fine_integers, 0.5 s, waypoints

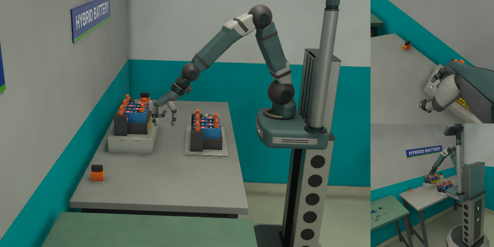R 558 136 154, -5 15 -99, 100 1 -4, 36, tips 15 11 124, 15 82 125, 6 43 74. Base. Camera 431 1874 798, 2 -94 -35, -100 -3 3
55769,13638,15356,-21117,-21318,-1114,3619,1516,1147,12412,1496,8209,12522,579,4323,7369,0,0,0

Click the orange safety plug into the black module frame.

69755,26107,12311,-20710,-20644,-2838,3661,1511,1222,12396,1494,8231,12508,577,4358,7345,6,0,0
